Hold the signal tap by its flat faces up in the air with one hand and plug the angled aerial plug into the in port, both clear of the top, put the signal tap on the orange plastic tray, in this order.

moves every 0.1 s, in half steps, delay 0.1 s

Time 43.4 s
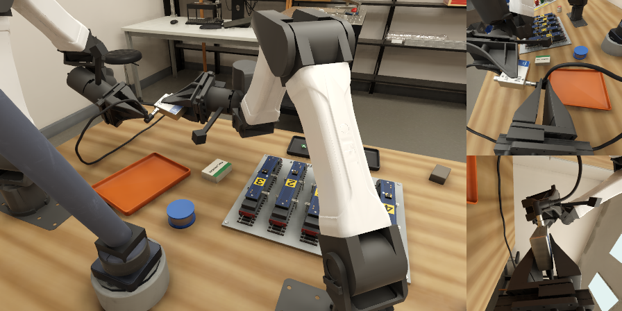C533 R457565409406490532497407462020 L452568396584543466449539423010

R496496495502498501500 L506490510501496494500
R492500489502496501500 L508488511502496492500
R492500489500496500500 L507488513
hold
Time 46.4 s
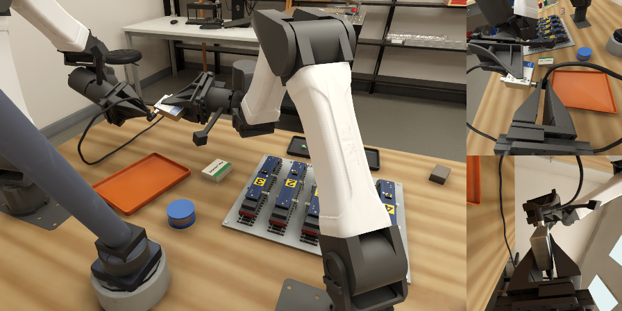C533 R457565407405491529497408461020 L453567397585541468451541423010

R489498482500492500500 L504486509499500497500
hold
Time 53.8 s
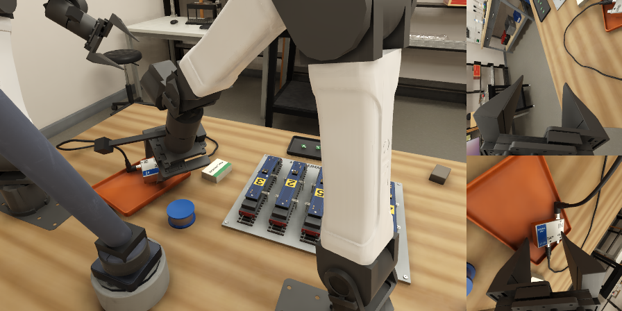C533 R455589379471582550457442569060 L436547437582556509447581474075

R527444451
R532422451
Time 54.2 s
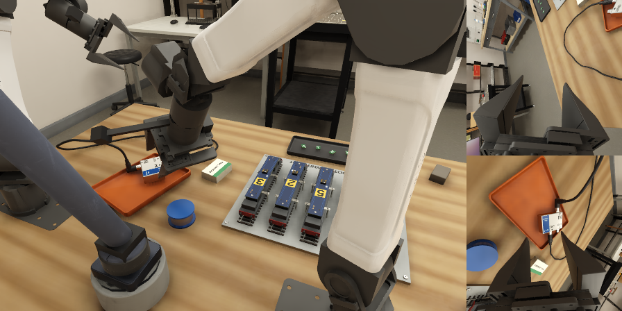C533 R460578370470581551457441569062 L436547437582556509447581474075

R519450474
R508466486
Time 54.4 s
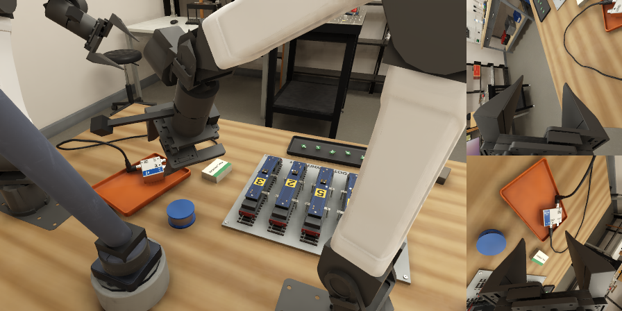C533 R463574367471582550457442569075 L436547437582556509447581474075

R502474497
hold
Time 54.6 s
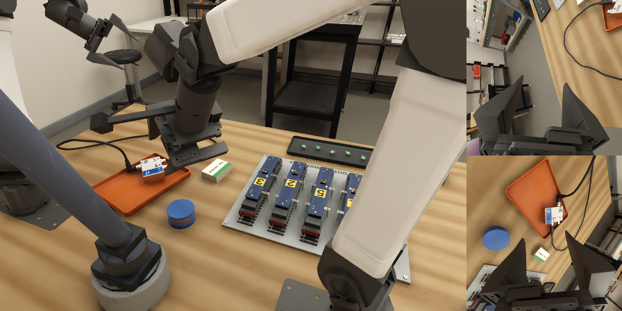C533 R464572365472582550457443569075 L436547437582556509447581474075

R497480501
hold
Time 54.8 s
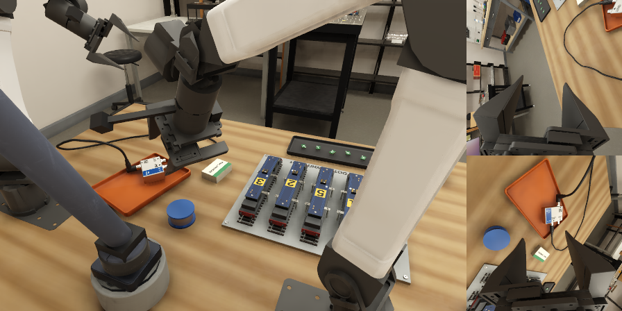C533 R464572365471582550457442569075 L436547437582556509447581474075

hold
hold
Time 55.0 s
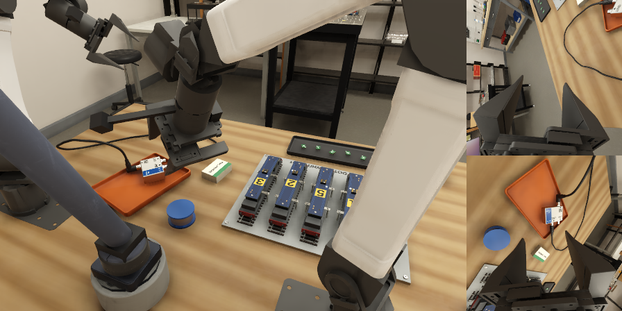C533 R464572365471582550457442569075 L436547437582556509447581474075

hold
hold
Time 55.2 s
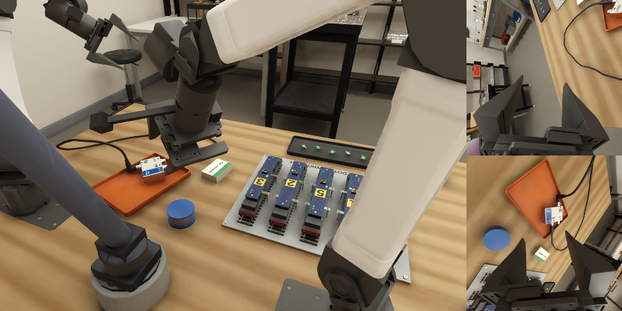C533 R464572365471582550457442569075 L436547437582556509447581474075

hold
hold
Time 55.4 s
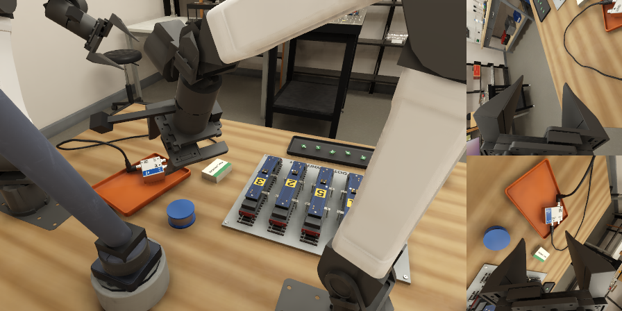C533 R464572365471582550457442569075 L436547437582556509447581474075

done
